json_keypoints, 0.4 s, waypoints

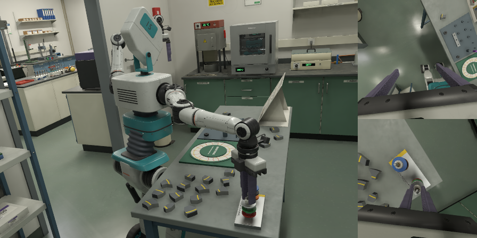R -174 -780 914, 0 0 -100, -37 -93 0, 25. L 437 243 1277, 0 0 -100, 0 -100 0, 128. Base. Camera -918 -1236 1519, 66 67 -32, 69 -72 -10
{"right": {"points": [-173.0, -780.0, 1033.7, -165.4, -759.3, 913.7, -181.7, -800.8, 913.8]}, "left": {"points": [437.2, 242.6, 1396.8, 437.2, 168.6, 1276.9, 437.3, 316.6, 1276.8]}, "base": [0.0, 0.0, 0.000]}

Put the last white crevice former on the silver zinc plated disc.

{"right": {"points": [-172.7, -780.0, 1029.3, -162.7, -753.4, 909.2, -183.8, -807.0, 909.4]}, "left": {"points": [437.2, 242.8, 1396.8, 437.2, 168.8, 1276.8, 437.2, 316.8, 1276.8]}}
